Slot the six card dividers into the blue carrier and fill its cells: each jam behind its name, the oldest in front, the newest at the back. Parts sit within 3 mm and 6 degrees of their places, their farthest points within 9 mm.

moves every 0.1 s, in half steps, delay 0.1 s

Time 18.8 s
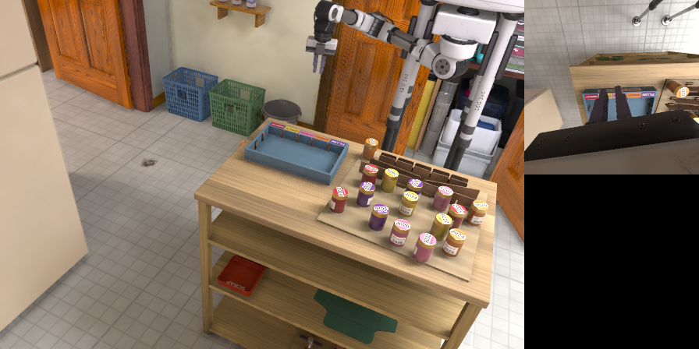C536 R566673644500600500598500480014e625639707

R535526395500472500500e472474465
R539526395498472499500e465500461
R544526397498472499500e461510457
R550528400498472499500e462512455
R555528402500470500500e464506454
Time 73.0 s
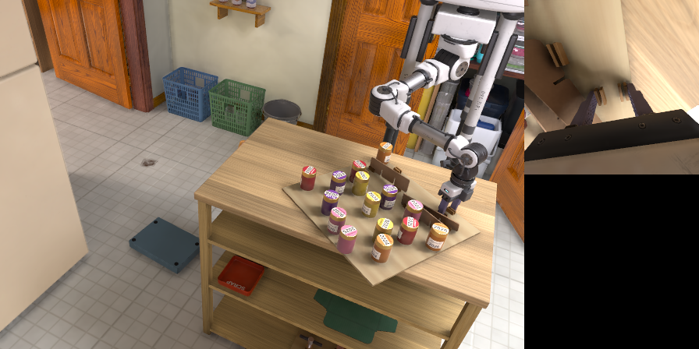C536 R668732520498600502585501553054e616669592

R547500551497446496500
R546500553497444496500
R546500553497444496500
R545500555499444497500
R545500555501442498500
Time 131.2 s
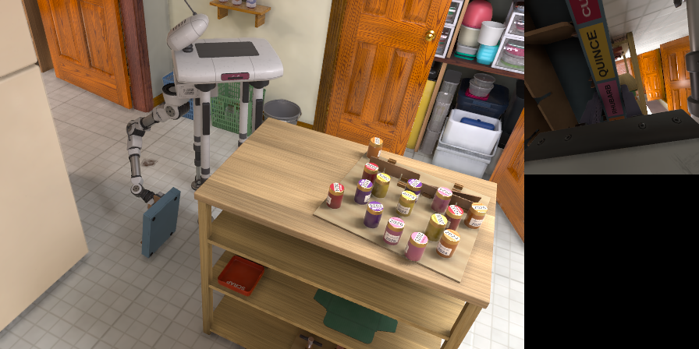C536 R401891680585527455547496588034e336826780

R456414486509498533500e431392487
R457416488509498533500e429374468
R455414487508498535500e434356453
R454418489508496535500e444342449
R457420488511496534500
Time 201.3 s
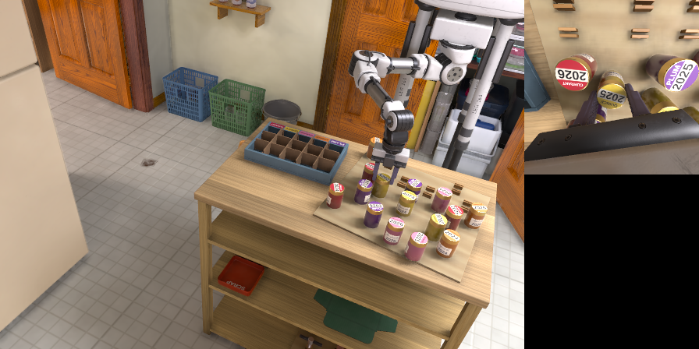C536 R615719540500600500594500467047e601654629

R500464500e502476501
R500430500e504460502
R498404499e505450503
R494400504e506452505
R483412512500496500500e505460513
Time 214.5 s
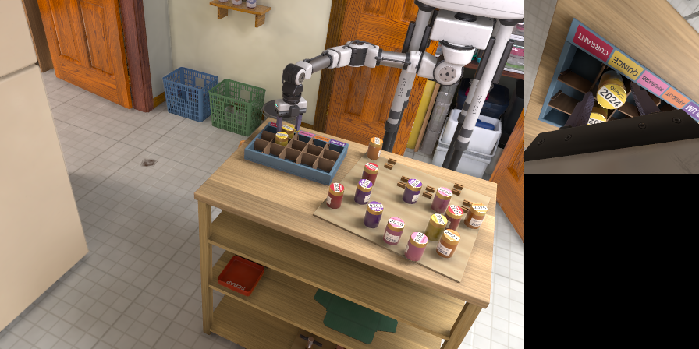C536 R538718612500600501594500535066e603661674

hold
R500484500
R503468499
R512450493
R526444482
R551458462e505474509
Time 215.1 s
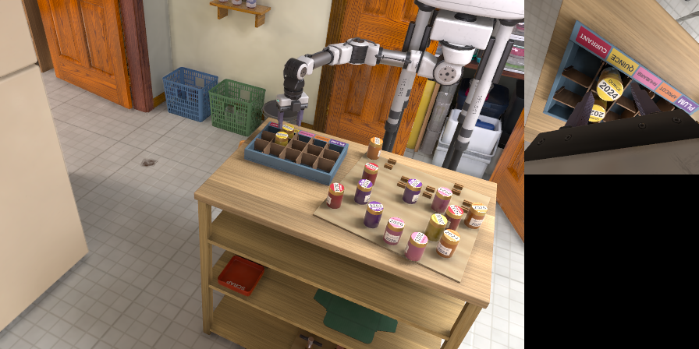C536 R540709611500600501594500535066e603657674

R574480447e502484505
R592496437e502492505
R596500433
R596498433
R596500433e494502484
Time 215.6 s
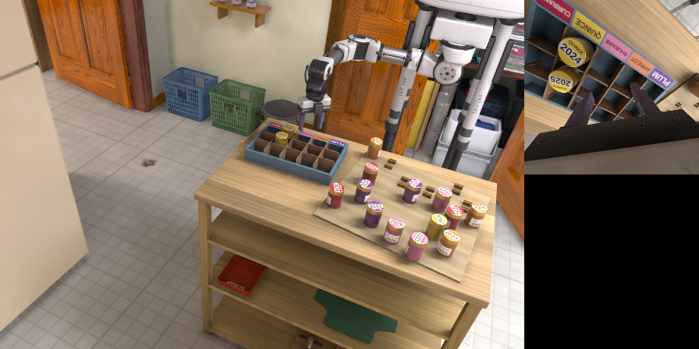C536 R561707595499600501594500535066e603655675

R596498433e493496477
R597500431e491496467
R594500432e491500467
R595498430e490496460
R596498433e489496448
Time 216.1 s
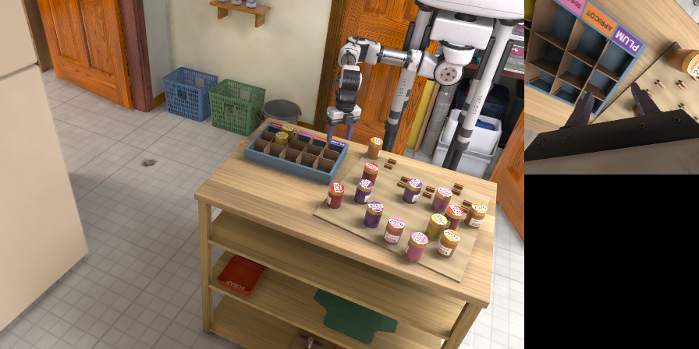C536 R585706578499600500594500535066e601654667

R596500433e490500447
R594498432e491498440
R594500432e493496430
R596498433e496492425
R596500433e498494424
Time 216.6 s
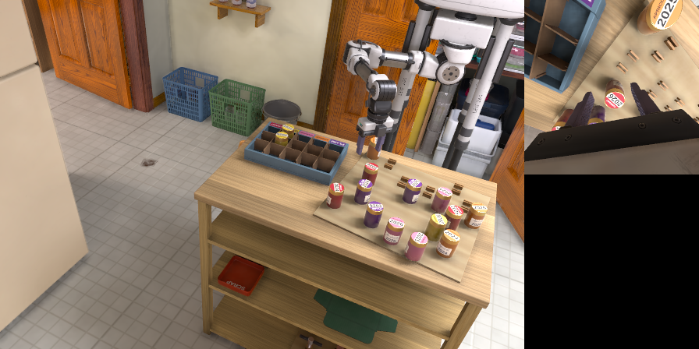C536 R609706562500600501594500535066e600653650

R594498432
R596500433
R596498433e511498408
R596500433e516490410
R594500432
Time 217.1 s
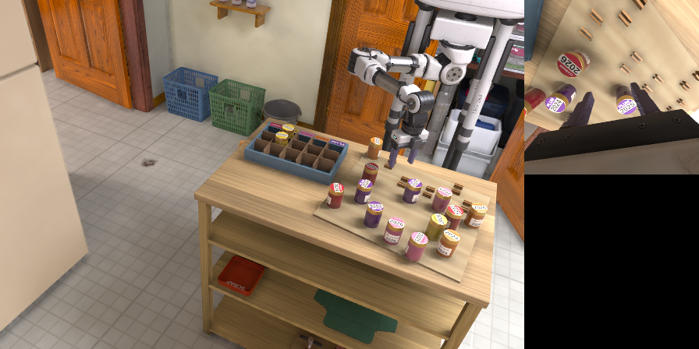C536 R634706545500600501594500535066e602652628

R594500432
R594496432
R590500436e535498413
R577506446e537494422
R561514456
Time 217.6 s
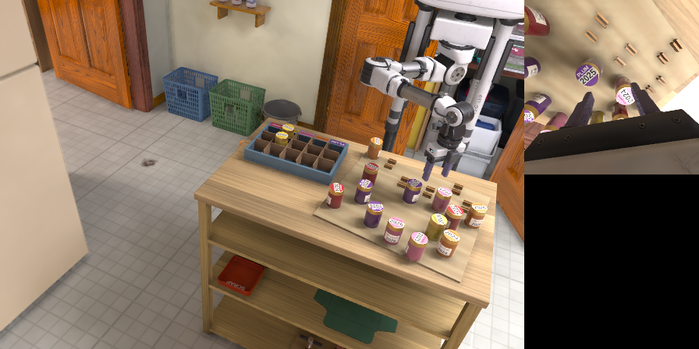C536 R656706529500600501594500535066e610651605

R540520472
R521518483
R507512494
hold
hold
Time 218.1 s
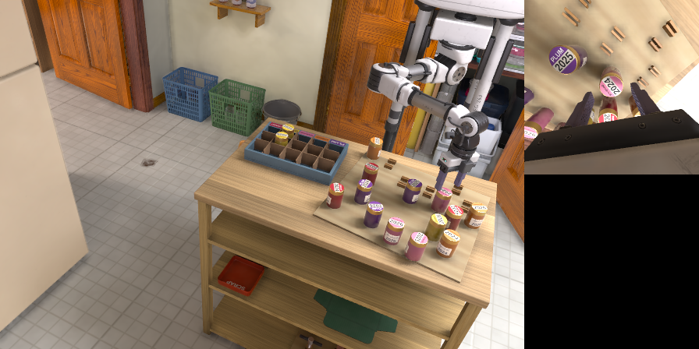C536 R662709525500600500594500535066e613653600

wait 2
R500524500
R500548500
R500552500
R500536500
R501518503
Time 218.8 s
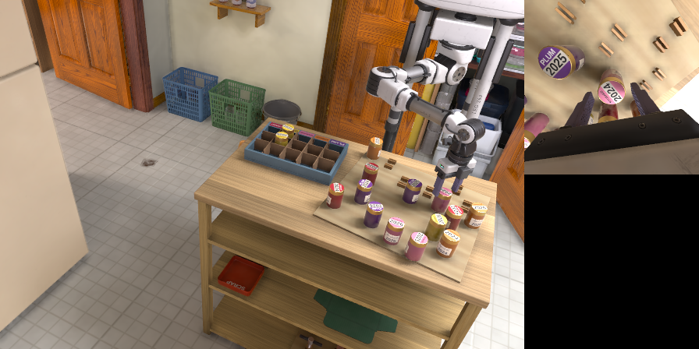C536 R662717524500600500594500535066e613658600

hold
R500500500
R499500497499500502460
R501500498499500502460
R500500500500500500460
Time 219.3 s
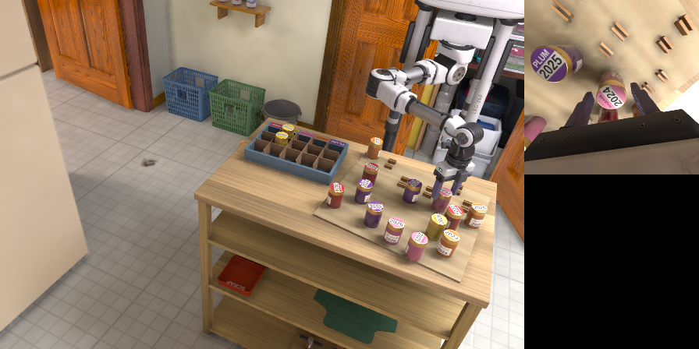C536 R662719525499600500594501535065e613658600

R500500500500500500460
R500500500500500500460
R500500500500500500490
R500496500500500500490
R500484500500500500490e498482504
R497462501
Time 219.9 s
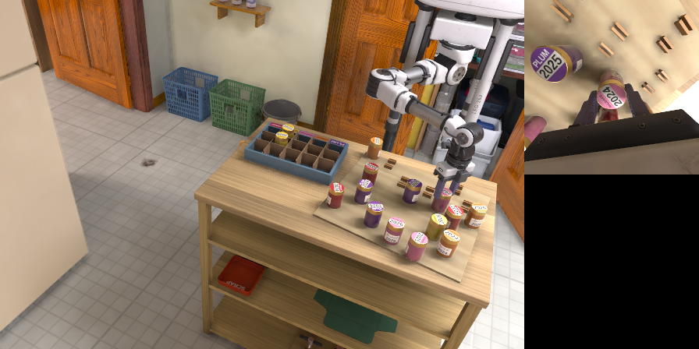C536 R662719525499600500594500535047e613657600

R489432508
R479406517
R466398526e485450537
R452408535e479456550
R435440549e473470567
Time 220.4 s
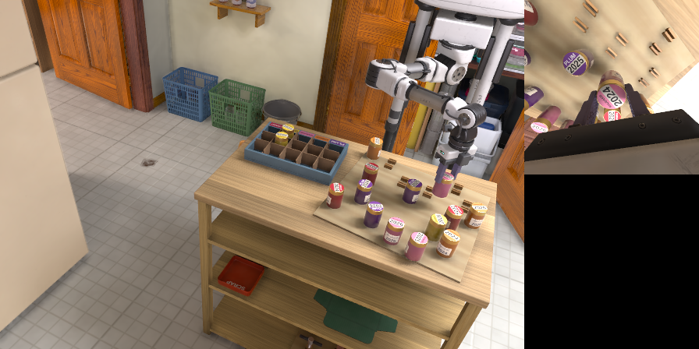C536 R657700528499600500594501535047e610647607

R418470561e465494583
R407490569e465506592
R405492570e469504598
R404496572e476502597
R405496570e481504595
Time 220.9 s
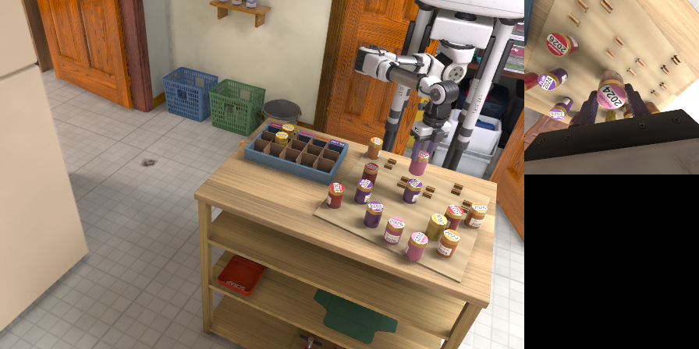C536 R636693544500600500594500535047e602647629

R405496570e486508595
R405496570e491512589
R404496572e496508587
R404496572e501506582
R405496570e504504575
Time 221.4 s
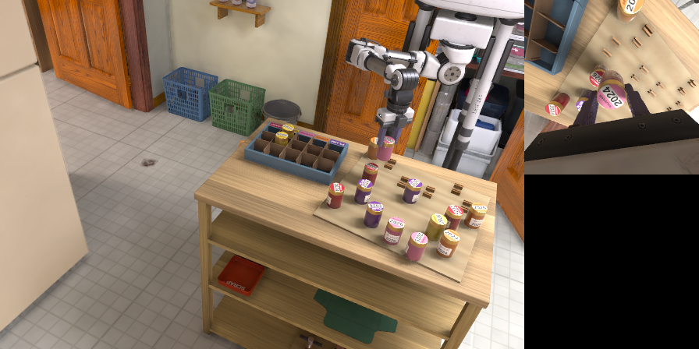C536 R611693562499600500594500535047e600649652

R405496570e507506574
R405496570e508506566
R405494570500500500500e510504558
R405494570e511502552
R406496573e511504547
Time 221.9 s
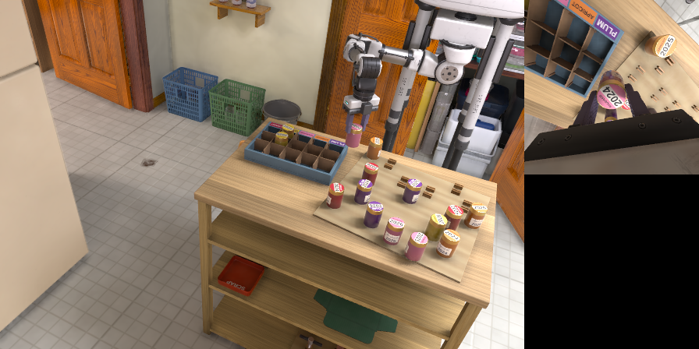C536 R587692579500600500594500535047e602651668

R406496573e510504540
R405496570e511498534
R406496568e509496527
R408496567e507498519
R422504558e502502510
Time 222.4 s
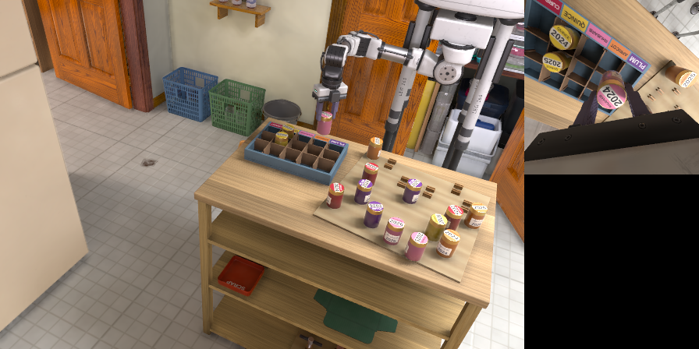C536 R564692597500600500594500535047e604651676

R438514546e501510507
R463522527e500512504
R482522514e499512502
R494514504e501506503
hold
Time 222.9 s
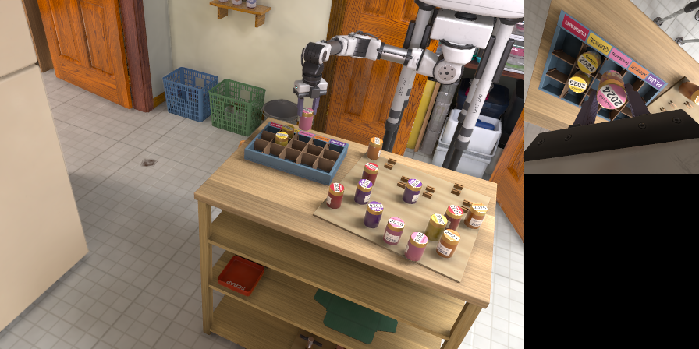C536 R552696606500600500594500535047e604653677

hold
hold
R503522499
R502548501
R500572500e500534504
R500578500
